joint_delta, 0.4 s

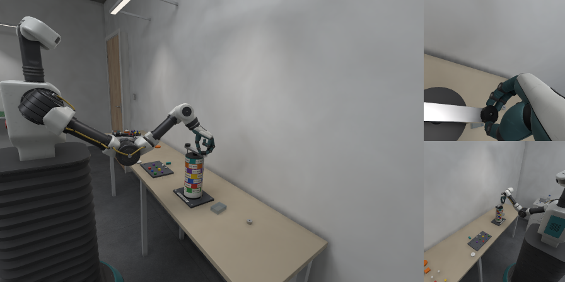R joints 49 7 82 -8 -96 17, 621 -321 292, 0 0 -100, 91 -42 0, 21, tips 11 28 124, 24 63 125, 6 64 125, -10 43 56, -22 42 51. Torso joints 405. Base. Camera 56 -1110 609, 59 76 -26, 80 -60 7

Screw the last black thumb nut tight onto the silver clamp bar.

R497515512551500453510t499494500i500506500m500506500r500500500l501499500 B500500500
